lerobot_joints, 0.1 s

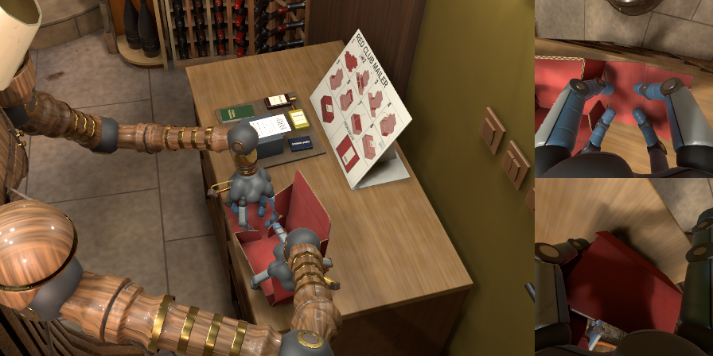R joints 42 84 -120 107 79 -46 -104, 609 -99 854, 4 29 -96, -99 13 0, 160, tips 0 -90 179, 142 0 161, 1 90 179, -142 0 162. L joints 55 35 -84 105 47 -96 -2, 600 127 830, 1 -25 -97, -73 66 -17, 56, tips 0 38 179, 37 0 179, 0 -37 179, -38 0 179. Torso joints 411. Base. Camera 224 -901 2329, 24 59 -77, 93 -38 0
{"right_j1.pos": 41.8, "right_j2.pos": 84.4, "right_j3.pos": -120.4, "right_j4.pos": 107.1, "right_j5.pos": 78.7, "right_j6.pos": -46.4, "right_j7.pos": -104.5, "right_grip.pos": 82, "right_thumb_x.pos": 0.0, "right_thumb_y.pos": -89.6, "right_thumb_z.pos": 178.6, "right_index_x.pos": 141.9, "right_index_y.pos": 0.2, "right_index_z.pos": 161.3, "right_middle_x.pos": 0.5, "right_middle_y.pos": 90.3, "right_middle_z.pos": 178.6, "right_ring_x.pos": -141.6, "right_ring_y.pos": -0.1, "right_ring_z.pos": 161.5, "left_j1.pos": 55.5, "left_j2.pos": 34.8, "left_j3.pos": -83.9, "left_j4.pos": 105.4, "left_j5.pos": 46.9, "left_j6.pos": -96.4, "left_j7.pos": -2.4, "left_grip.pos": 28, "left_thumb_x.pos": 0.0, "left_thumb_y.pos": 37.8, "left_thumb_z.pos": 179.1, "left_index_x.pos": 37.2, "left_index_y.pos": 0.3, "left_index_z.pos": 178.9, "left_middle_x.pos": -0.5, "left_middle_y.pos": -37.5, "left_middle_z.pos": 178.5, "left_ring_x.pos": -37.8, "left_ring_y.pos": 0.1, "left_ring_z.pos": 178.9, "t1.pos": 410.8, "forward.pos": 0.0, "left.pos": 0.0, "turn_left.pos": 0.0}

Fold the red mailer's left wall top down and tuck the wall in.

{"right_j1.pos": 41.6, "right_j2.pos": 84.4, "right_j3.pos": -120.4, "right_j4.pos": 106.8, "right_j5.pos": 79.1, "right_j6.pos": -46.6, "right_j7.pos": -104.7, "right_grip.pos": 80, "right_thumb_x.pos": 0.0, "right_thumb_y.pos": -87.9, "right_thumb_z.pos": 179.0, "right_index_x.pos": 144.2, "right_index_y.pos": 0.2, "right_index_z.pos": 159.2, "right_middle_x.pos": 0.1, "right_middle_y.pos": 87.6, "right_middle_z.pos": 179.1, "right_ring_x.pos": -143.9, "right_ring_y.pos": -0.1, "right_ring_z.pos": 159.4, "left_j1.pos": 55.5, "left_j2.pos": 34.6, "left_j3.pos": -84.2, "left_j4.pos": 104.8, "left_j5.pos": 46.5, "left_j6.pos": -95.9, "left_j7.pos": -2.7, "left_grip.pos": 29, "left_thumb_x.pos": 0.0, "left_thumb_y.pos": 37.9, "left_thumb_z.pos": 179.1, "left_index_x.pos": 37.4, "left_index_y.pos": 0.1, "left_index_z.pos": 179.0, "left_middle_x.pos": 0.5, "left_middle_y.pos": -38.4, "left_middle_z.pos": 179.4, "left_ring_x.pos": -37.2, "left_ring_y.pos": 0.1, "left_ring_z.pos": 179.2, "t1.pos": 410.7, "forward.pos": 0.0, "left.pos": -0.1, "turn_left.pos": 0.0}
